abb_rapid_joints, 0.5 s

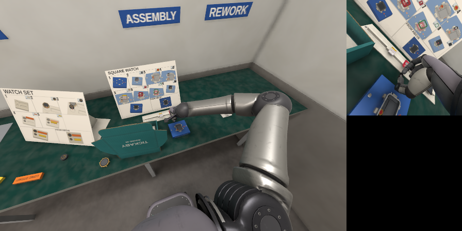R joints 111 52 47 110 -129 -42 82, 533 -159 55, 1 8 -100, 100 -2 1, 5, tips 14 25 91, 16 49 91, 5 37 55, -8 35 49. Torso joints 798. Base. Head -19 51. Camera 123 -27 615, 60 -20 -78, -32 -95 0
MoveAbsJ [110.8,52.3,46.9,110.0,-128.7,-41.8,82.1], vmax, fine, tool0;
g_MoveTo 4.6;
Set_thumb [14.4,25.4,90.7];
Set_index [15.7,48.6,91.5];
Set_middle [5.5,36.7,54.9];
Set_ring [-8.3,34.8,48.6];
Set_torso [797.7];
Set_base [0.0,0.0,0.0];
Set_head [-18.7,50.9];

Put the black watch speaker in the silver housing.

MoveAbsJ [110.8,60.4,44.0,120.6,-138.2,-45.5,87.3], vmax, fine, tool0;
g_MoveTo 0.0;
Set_thumb [14.6,29.3,89.2];
Set_index [16.3,44.8,89.6];
Set_middle [5.5,36.6,55.3];
Set_ring [-8.3,34.9,48.5];
Set_base [-0.1,0.0,0.0];
